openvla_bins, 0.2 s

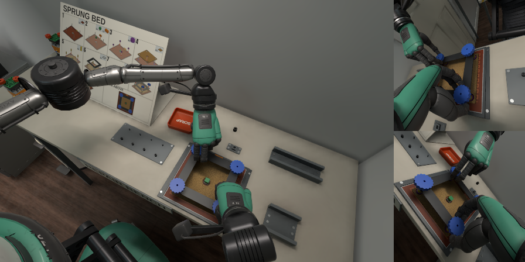R 61 195 529, -4 56 83, 7 -82 56, 38, tips 15 20 124, 23 73 125, 7 72 126, -10 41 57, -22 41 51. L 5 54 625, -4 57 82, -10 -82 56, 37, tips 15 -21 124, 24 -73 126, 6 -72 125, -11 -42 56, -22 -42 51. Base. Camera 603, 4 -56 -83

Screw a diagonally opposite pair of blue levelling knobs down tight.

128 128 129 129 116 110 104 128 126 128 129 130 128 128 130 128 128 128 128 128 128 128 128 128 128 129 116 111 104 128 129 128 128 126 128 128 127 128 128 128 128 128 128 128 128 128 128
